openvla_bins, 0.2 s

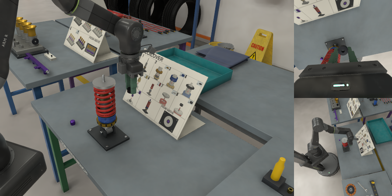R -62 -37 960, -1 85 53, 50 46 -73, 30. Base. Camera 724, 2 -85 -52

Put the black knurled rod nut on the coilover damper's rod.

103 102 105 127 120 125 0 128 128 128
